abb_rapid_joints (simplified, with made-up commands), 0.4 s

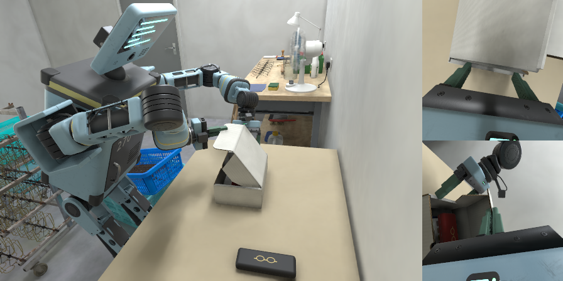R joints 133 2 -126 128 -5 -89 40, 452 88 1040, 85 53 -4, 4 0 100, 3. L joints 116 47 -101 98 108 -61 -46, 519 168 914, -1 -42 -91, -100 2 0, 90. Torso joints 423. Base. Camera 663 -791 1452, -26 86 -45, 97 25 -8
T_ROB_R: MoveAbsJ [133.0,1.6,-126.2,127.9,-4.8,-89.1,40.3], v10, fine, tool0;
T_ROB_R: g_MoveTo 2.6;
T_ROB_L: MoveAbsJ [116.2,46.5,-101.2,97.7,107.6,-61.2,-45.9], v10, fine, tool0;
T_ROB_L: g_MoveTo 90.3;
Set_torso [423.0];
Set_base [0.0,0.0,0.0];

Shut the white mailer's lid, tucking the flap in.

T_ROB_R: MoveAbsJ [124.2,-1.1,-133.1,120.6,-24.8,-99.2,32.3], v100, fine, tool0;
T_ROB_R: g_MoveTo 0.1;
T_ROB_L: MoveAbsJ [115.1,45.6,-102.5,97.2,105.7,-60.4,-45.6], v30, fine, tool0;
T_ROB_L: g_MoveTo 89.8;
Set_torso [422.1];
Set_base [-0.2,0.0,0.0];
